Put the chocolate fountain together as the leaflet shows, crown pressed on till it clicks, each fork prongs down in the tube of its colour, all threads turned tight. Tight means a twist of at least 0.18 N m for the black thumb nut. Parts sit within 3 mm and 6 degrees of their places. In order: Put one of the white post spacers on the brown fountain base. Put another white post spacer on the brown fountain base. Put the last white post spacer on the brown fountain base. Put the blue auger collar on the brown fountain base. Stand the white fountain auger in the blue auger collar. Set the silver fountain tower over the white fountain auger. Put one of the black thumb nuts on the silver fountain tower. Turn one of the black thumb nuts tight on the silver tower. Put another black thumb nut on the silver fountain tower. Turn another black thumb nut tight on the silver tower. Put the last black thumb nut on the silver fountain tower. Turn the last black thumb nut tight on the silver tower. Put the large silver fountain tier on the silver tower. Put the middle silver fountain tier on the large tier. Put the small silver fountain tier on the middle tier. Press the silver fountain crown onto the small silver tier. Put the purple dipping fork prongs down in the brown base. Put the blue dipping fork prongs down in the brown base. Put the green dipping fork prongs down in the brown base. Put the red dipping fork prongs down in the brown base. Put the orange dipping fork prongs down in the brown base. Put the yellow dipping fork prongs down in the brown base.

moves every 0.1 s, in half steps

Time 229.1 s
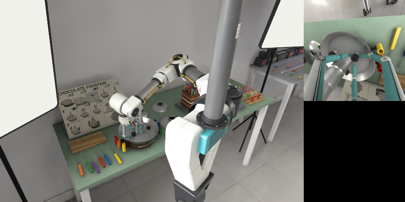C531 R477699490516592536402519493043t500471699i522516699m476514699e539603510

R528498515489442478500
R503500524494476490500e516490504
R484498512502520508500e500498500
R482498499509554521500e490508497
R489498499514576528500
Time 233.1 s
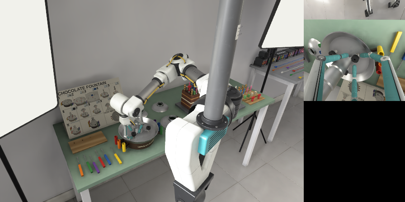C531 R476699490516592536402519494044t500471699i524515700m476514699e539603510

R519500503495470488500
R532500513491446479500
R523500521491450479500
R501498523496478491500
R483498514503520506500
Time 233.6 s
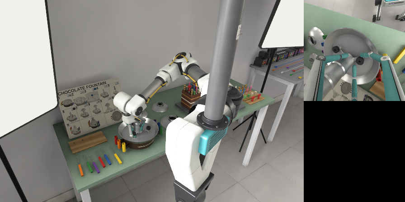C531 R480700494516592535409527470045t500471699i526514700m476514699e542601511

R481498501509554521500
R486496501514576528500e500514500
R489498508515580531500i494504499e506516501
R481496510512560525500i492504499e496508498
R473496504507530513500i489503498
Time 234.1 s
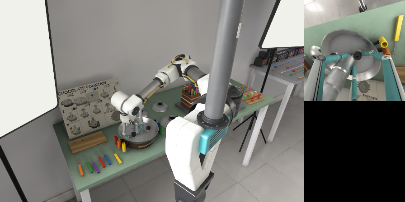C531 R476700495516592535402511517047t500471699i528516700m476514699e542604511

R483494482498486495500i488501498
R503496461493448480500i497499500
R531498469487422470500i502498501
R545498493487418470500i504499501
R530498516489442478500i503499500
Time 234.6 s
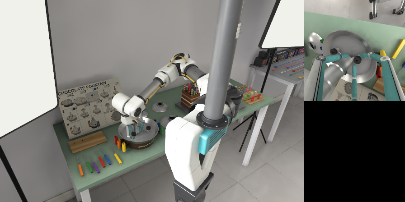C531 R479700492516592536407526475043t500471699i524514700m476514699e541602511

R504498522496476491500e512490504
R484498512503520506500e496498498
R480498498510554519500e492510498
R487496500514576528500i497503500e500516500
R490500506515580531500i494504500e504520502
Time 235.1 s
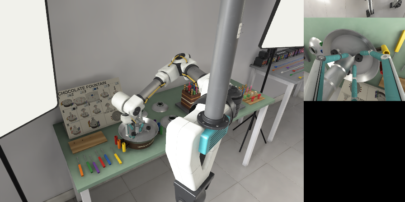C531 R478700494516592535402520493046t500471699i531510699m476514699e541603511

R480498512512562525500i493504500
R473498508507532513500i490504500
R482496483498486495500i488504499
R506496460491446479500i495501499
R531496469487422470500i501499500
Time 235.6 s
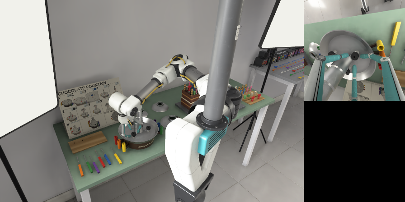C531 R475700493516592535401515506043t500471699i521516699m476514699e539604510

R545498493487418470500i503498500e535480510
R528498515491442479500e529482509
R504500522496476491500i502500500
R484500512503520506500i501500500
R481496501509556521500
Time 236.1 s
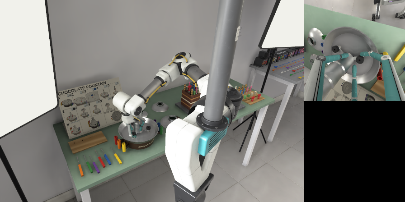C531 R479700494516592535406525476046t500471699i529512700m476514699e542601511

R488496501513576530500
R491496509515580531500i494503500
R481496510512560525500i492504499
R472498505507530513500i489503499e485504494
R482496483498486495500i488502498e477490492
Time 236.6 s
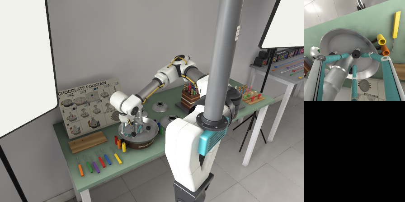C531 R475700495516592535402510517044t500471699i523516699m476514699e541605511

R503496461491448479500i497499499
R531498467487422470500i502499500
R543496492487418470500
R530498516489442478500
R504498522496476491500
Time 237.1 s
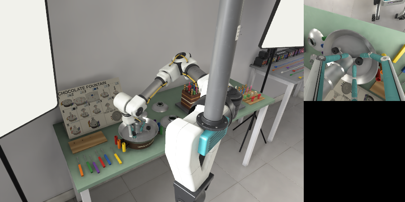C531 R480700493515592535409527470044t500471699i524515699m476514699e542602511

R483498514503522506500i501500500
R481498501510556519500e488508496
R486498501514576528500
R489498508515580531500i494504500
R481500510512560525500i492504500
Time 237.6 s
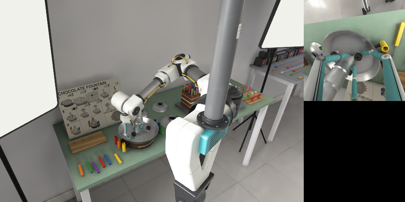C531 R477700494516592535401514510048t500471699i532513700m476514699e541603511

R474498506507530513500i489503499
R484496487498486495500i488502499
R503496465492452482500i496500499
R512496465493452483500i502499500
hold
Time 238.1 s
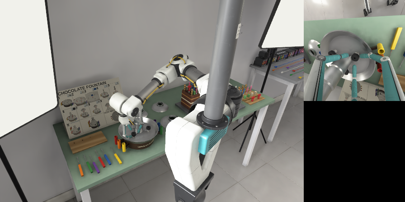C531 R476700491516592535402518496043t500471699i522515699m476514699e539604510

R505498491
hold
Ri501500500
hold
R511498501497484494500e510490503
R529498505492454482500
